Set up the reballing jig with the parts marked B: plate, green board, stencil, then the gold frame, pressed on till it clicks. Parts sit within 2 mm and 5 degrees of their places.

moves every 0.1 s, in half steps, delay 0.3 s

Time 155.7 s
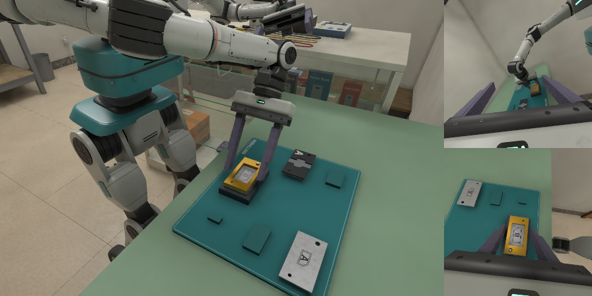C536 R515605364473584453414500550069e473526356 L542551439476507403409534525128e502556554

R509420516e506414523
R509420518e504424527
R510428517e502442526
R508448513e501462520
R504470508500502500500
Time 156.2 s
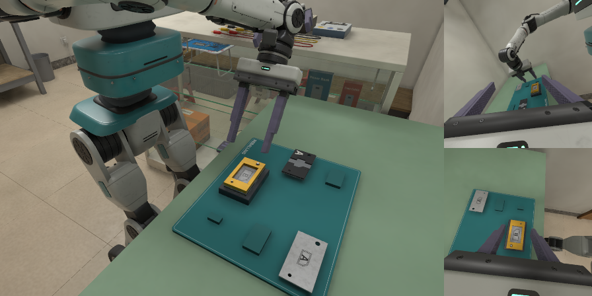C536 R516587366473584453414500550069e474511359 L542551439476507403409534525128e502556554

R502488504
hold
hold
hold
hold
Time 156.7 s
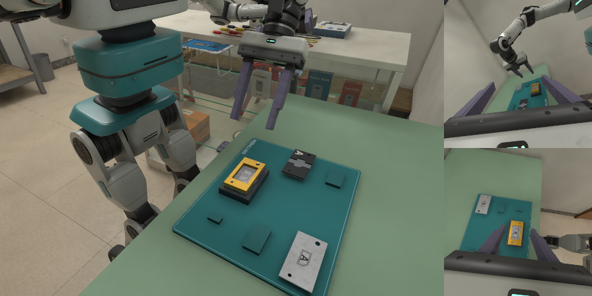C536 R518577369472584453414500551069e474501363 L542551439476507403409534525128e502556554

hold
hold
hold
hold
hold
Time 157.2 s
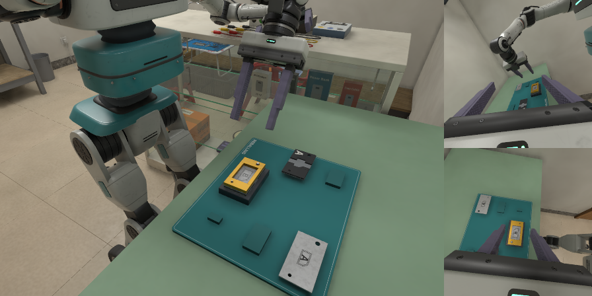C536 R518577369472584453414500551069e474501363 L542551439476507403409534525128e502556554

hold
hold
hold
hold
hold
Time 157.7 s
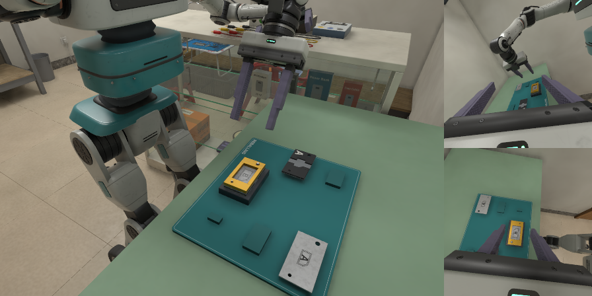C536 R518577369472584453414500551069e474501363 L542551439476507403409534525128e502556554

done
